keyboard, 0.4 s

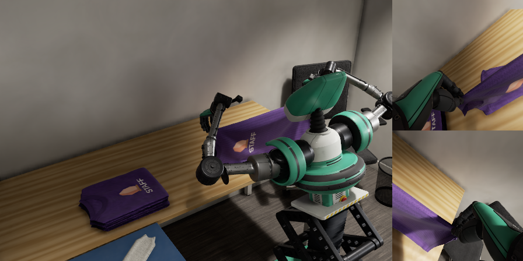R 558 943 1931, -1 100 0, -52 -1 85, 0, tips 16 37 125, 21 51 126, 4 47 125, -13 47 122, -28 48 109. L 42 942 1626, -1 100 -1, 51 0 -86, 0, tips 15 -38 125, 21 -51 126, 4 -50 126, -13 -47 122, -28 -49 110. Base. Camera 1209, -2 50 86, 100 4 0

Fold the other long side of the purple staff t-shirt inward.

R> a3 f5 w6 L> a3 f5 w5
